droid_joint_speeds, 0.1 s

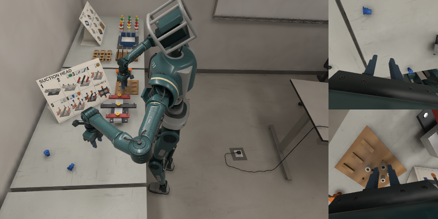R joints 65 49 -91 108 -113 76 76, 402 -205 899, 1 0 -100, 24 97 0, 25. L joints 113 94 -118 122 -94 86 -161, 321 412 1040, 0 0 -100, -16 -99 0, 34. Torso joints 505. Base. Camera -84 974 1970, 9 -69 -72, -97 -21 7

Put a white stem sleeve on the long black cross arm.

[-0.08, -0.06, -0.03, -0.11, -0.08, -0.09, -0.02, 0.77, 0.00, 0.00, 0.00, 0.01, 0.00, 0.00, 0.00, 0.69, 0.000, 0.000, 0.000, 0.00]
